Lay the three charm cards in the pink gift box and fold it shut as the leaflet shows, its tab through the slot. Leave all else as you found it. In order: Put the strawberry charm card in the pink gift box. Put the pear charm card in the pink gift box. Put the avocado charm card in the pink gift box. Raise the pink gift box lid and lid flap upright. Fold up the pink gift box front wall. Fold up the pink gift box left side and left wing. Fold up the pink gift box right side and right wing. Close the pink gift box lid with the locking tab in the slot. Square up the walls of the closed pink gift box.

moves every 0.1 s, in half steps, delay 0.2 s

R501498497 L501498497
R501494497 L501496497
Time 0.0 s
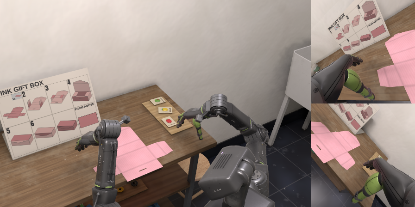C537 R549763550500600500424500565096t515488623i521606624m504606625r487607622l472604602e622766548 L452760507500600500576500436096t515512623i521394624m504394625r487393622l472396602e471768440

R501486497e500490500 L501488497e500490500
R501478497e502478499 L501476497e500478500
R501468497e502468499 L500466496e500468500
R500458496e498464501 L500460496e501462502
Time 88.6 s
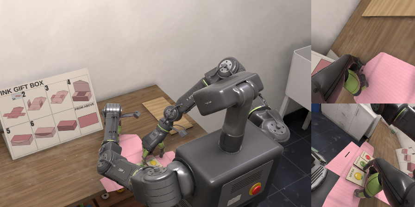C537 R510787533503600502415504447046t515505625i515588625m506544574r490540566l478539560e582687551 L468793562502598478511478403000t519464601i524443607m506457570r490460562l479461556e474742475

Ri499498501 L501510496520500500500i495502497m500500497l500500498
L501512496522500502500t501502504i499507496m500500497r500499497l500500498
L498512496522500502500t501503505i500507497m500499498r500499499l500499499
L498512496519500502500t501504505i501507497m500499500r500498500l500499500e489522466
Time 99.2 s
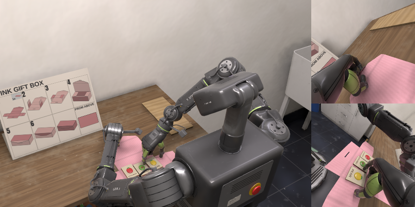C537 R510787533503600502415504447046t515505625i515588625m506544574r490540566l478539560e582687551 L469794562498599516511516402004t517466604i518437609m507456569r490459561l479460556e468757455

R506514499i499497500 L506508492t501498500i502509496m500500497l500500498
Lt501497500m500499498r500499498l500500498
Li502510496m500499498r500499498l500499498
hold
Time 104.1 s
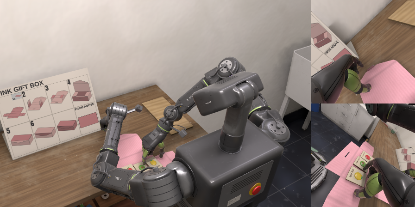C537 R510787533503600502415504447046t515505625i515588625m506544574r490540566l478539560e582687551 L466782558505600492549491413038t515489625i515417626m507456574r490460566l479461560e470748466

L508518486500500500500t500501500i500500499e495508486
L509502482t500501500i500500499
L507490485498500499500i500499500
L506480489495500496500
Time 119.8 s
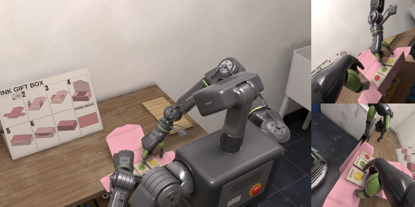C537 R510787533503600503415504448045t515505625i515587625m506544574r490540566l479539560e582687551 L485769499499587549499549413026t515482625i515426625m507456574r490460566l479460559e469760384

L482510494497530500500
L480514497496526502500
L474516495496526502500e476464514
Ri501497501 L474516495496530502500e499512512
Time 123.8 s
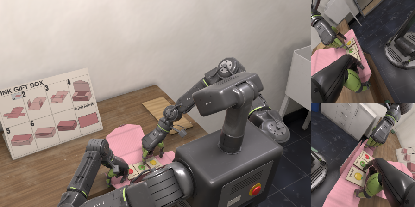C537 R510787533503600503415504448046t515505625i515588626m506544574r490540566l479539560e582687551 L474787495483598488422479441027t515483625i515425626m506456574r490460566l478461560e446745417

L506496502501500498500t501500499i500495500
L511492506505500494500t501501499
L517486508508500486500i500498500
L518482509513500480500t501500500i500502500
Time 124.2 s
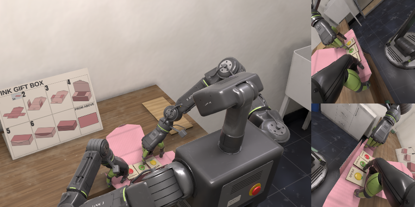C537 R510787533503600503415504448046t515505625i515588625m506544574r490540566l479539560e582687551 L474787495484598488422480441028t515482625i515422626m506456574r490460566l478461560e446745417

R506512499 L518482509521500473500t500499500
L520486510525500468500t500499500
R506514499 L520492510526498464500
L520498510527498463500
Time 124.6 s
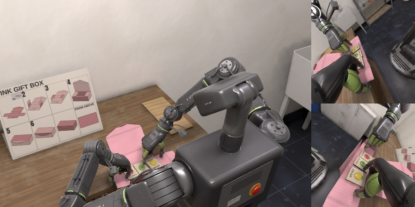C537 R510787533503600502415504447046t515505625i515588625m506544574r490540566l479539560e582687551 L478784497498600499420498440032t515486624i515422626m506456574r490460566l478461560e447746413

L517506508524500466500t500497500
L512514507519500472500t500496500
Ri501500501 L509512505514498483500t500496500
L506506502t500496500
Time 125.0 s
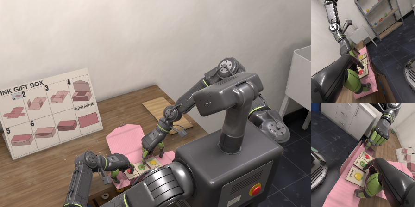C537 R510787533503600503415504448046t515505625i515588625m506544574r490540566l479539560e582687551 L483783500525595519424531443032t515486624i515422626m506456574r490460566l478461560e451750406

L503502500501500498500
hold
L500492500501502498500
L495480496505502494500t500500499
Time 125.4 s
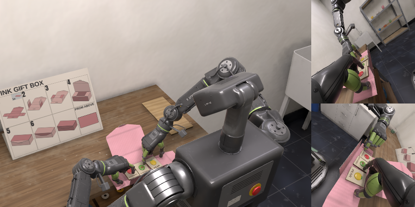C537 R510787533503600503415504448046t515505625i515588626m506544574r490540566l479539560e582687551 L484785501532591525427540445028t515482624i515422626m506456574r490460566l478461560e453753404

Ri500500499 L491470493507500491500
L484464488510500487500t499501500
L475464483512500484500t499502501
L463474476514500478500t500502501
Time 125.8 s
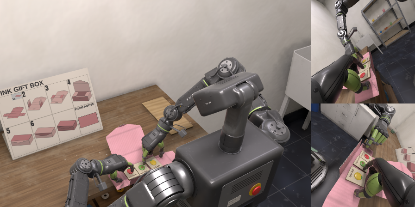C537 R510787533503600502415504448046t515505625i515588626m506544574r490540566l479539560e582687551 L483781500536589527429545447028t515482624i515422626m506456574r490460566l478461560e453752403

Ri500499501 L458482472516500477500
L461488475513500480500
L475492483510500487500
L491496493505500494500
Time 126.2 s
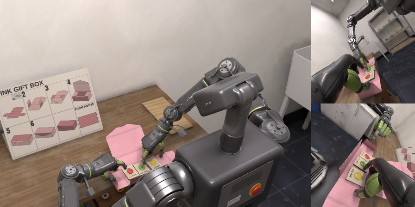C537 R510787533503600503415504448046t515505625i515588625m506544574r490540566l479539560e582687551 L476775496549579537437561453030t515484625i515422626m506456574r490460566l478461560e455752398

hold
Ri500500501
hold
hold
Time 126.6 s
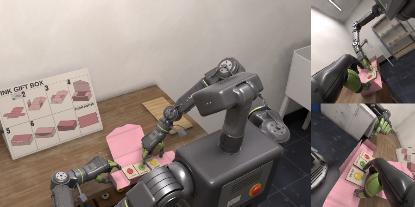C537 R510787533503600503415504448046t515505625i515588625m506544574r490540566l479539560e582687551 L472774493553574541441567456030t515484625i515422626m506456574r490460566l478461560e456753397

L503498500
L504498501
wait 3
L502502494504484495500t500511500i500489500
L503508490509468492500t500523500i500477500e527504443
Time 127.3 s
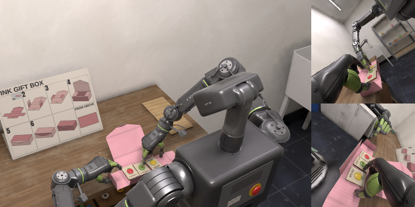C537 R510787533503600502415504448046t515505625i515588626m506544574r490540566l479539560e582687551 L472774493553574541441567456030t515484625i515422626m506456574r490460566l478461560e456753397

Ri499500500 L503514487514458488500t500523499i500478499
R507512498 L503520490517454485500t500516497i500485497
L505534497521456483500
L511544506522464484500
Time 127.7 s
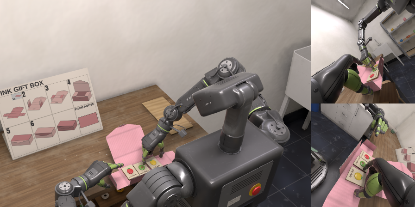C537 R510787533503600502415504447046t515505625i515588626m506544574r490540566l479539560e582687551 L473775492548568556454573449062t515505625i515400626m506456574r490460566l478461560e462755387

R506514502 L520532516516480490500
Ri501500500 L526512525507492498500
L527502531e505510514
L526496528500500500500
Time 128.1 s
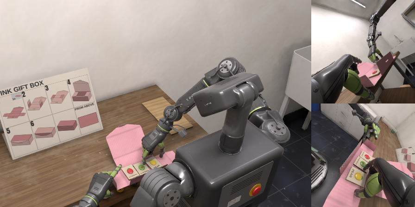C537 R510787533503600503415504448046t515505625i514588625m506544574r490540566l479539560e582687551 L474782494538554576476584452071t515512623i515394624m506456574r490460566l478461560e480766382

L518482516
L509468507
L508462506501504498500t501499501
R506514499i500499501 L508462509504510498500
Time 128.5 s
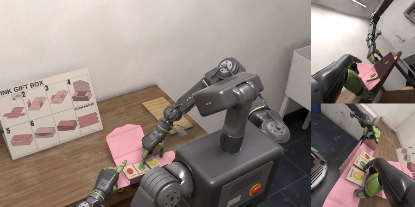C537 R510787533503600503415504447046t515505625i515588625m506544574r490540566l479539560e582687551 L479781499537553576477585452072t514513622i515394624m506456574r490460566l478461560e481768385

L506466515507516498500t501498501
L508470519509522495500
L512472524509524492500
L515476527508524493500e478504551
